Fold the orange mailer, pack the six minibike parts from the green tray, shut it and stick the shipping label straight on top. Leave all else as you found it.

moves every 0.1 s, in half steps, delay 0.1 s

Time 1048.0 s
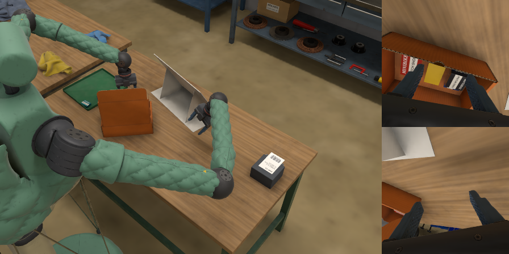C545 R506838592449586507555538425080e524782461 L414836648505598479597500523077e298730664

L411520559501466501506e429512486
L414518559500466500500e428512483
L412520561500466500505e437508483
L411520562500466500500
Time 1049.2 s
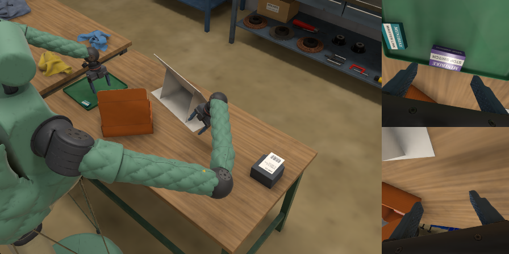C545 R506838592449586507555538425080e524782462 L374847677514598485571501570092e259731654

hold
hold
L500494494
hold
hold
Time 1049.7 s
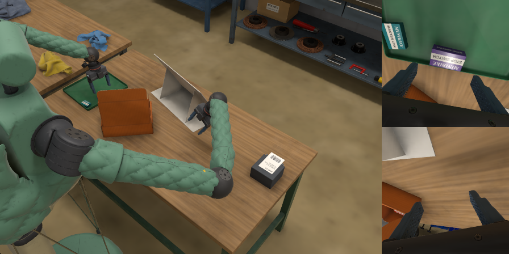C545 R506838592450586507555538425080e524782462 L374846677514598485571500570092e259731654

hold
L500516500500500500497
L501538501501500499495
L501556501
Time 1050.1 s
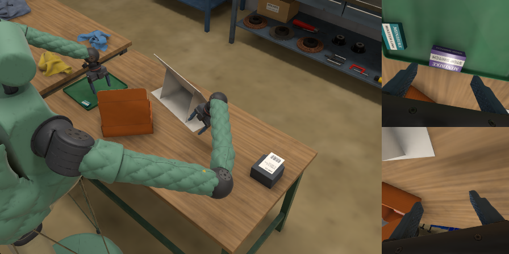C545 R506838592450586507555538425080e524782462 L374848677514598485572500570092e259731654

L500558500
L500548497501500501500e537520512
L500534497e533514511
L500514497
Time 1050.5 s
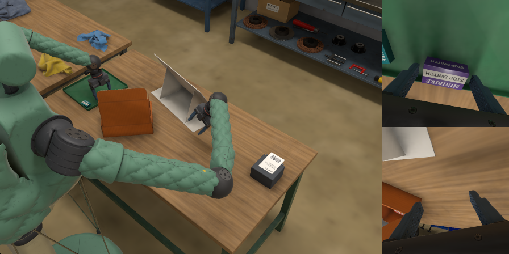C545 R506838592450586507555538425080e524782462 L375861678514598485572500570087e264736656

hold
hold
L500496497500500500473
hold
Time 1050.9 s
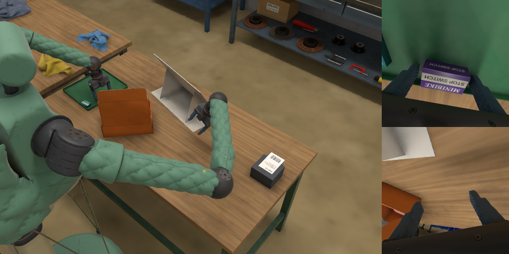C545 R506838592450586507555538425080e524782461 L374862678514598485572500570087e265736656

hold
hold
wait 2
L500466497
L500436494
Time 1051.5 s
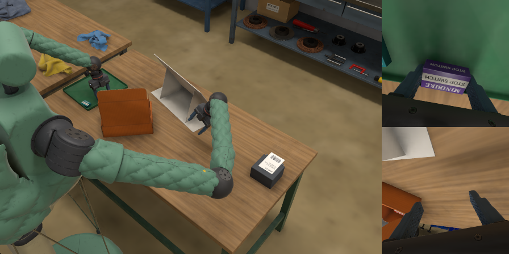C545 R506838592450586507555538425080e524782462 L374862678514598485572500570069e265737656

L506422478501508499500
L515430460500518500500e503482503
L523440442500528500500e519480509
L529448429500534500500
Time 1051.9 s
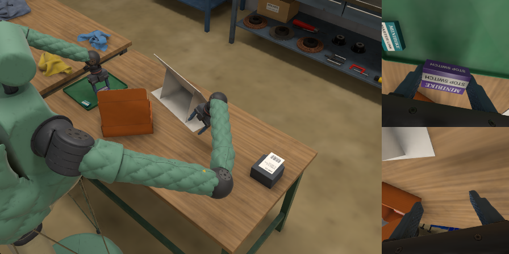C545 R506838592450586507555538425080e524782461 L375851675514598485574499567069e260732655

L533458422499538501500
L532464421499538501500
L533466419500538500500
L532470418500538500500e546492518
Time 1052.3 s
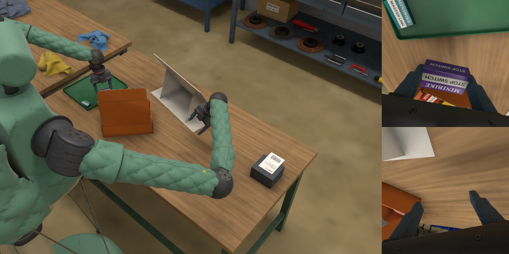C545 R506838592449586507555538425080e524782462 L382840659509598482590500543069e264729656

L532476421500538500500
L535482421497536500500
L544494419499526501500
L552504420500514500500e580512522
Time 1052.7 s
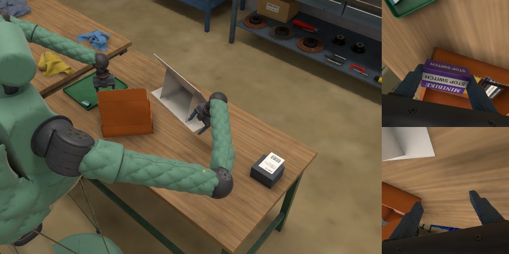C545 R506838592450586507555538425080e524782462 L389835642504598480599500517070e272728659

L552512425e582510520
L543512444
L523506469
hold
